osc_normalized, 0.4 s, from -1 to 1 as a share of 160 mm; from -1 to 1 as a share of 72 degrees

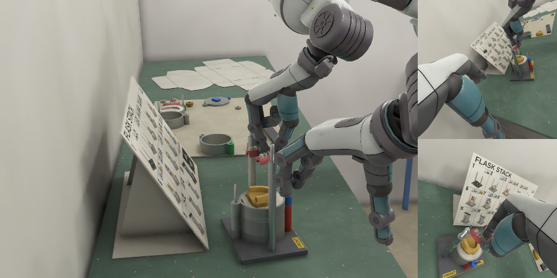R 589 157 213, 2 -3 -100, 88 -47 3, 0, tips 22 44 153, 25 69 155, 8 56 78. L 551 502 261, 3 -23 -97, -66 73 -19, 119, tips 22 14 152, 30 -130 154, 6 -130 154. Base. Camera 734 1163 620, -3 -93 -36, -100 4 -4

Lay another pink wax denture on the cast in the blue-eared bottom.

[0.001, 0.001, -0.342, -0.003, 0.001, -0.002, 1.00, 0.003, -0.016, 0.004, -0.003, 0.016, 0.005, 0.000, 0.000, 0.000, 0.000, 0.000, 0.000, 0.000, 0.000, 0.000, -1.00, 0.000, 0.000, 0.000, 0.000, 0.000, 0.000, 0.000, 0.000, 0.000, 0.000, 0.000, 0.000]
